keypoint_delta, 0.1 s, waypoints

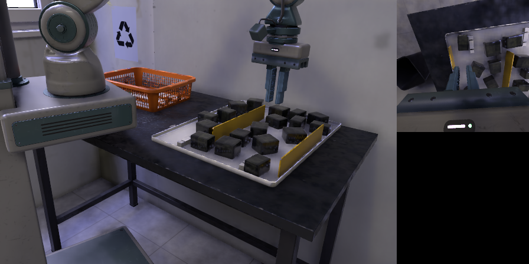R 177 196 691, 0 100 0, -75 0 66, 14. Base. Camera 379, 1 38 92, 100 -3 0

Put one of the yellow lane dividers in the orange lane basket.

R573532553504501502502501500 B500500500
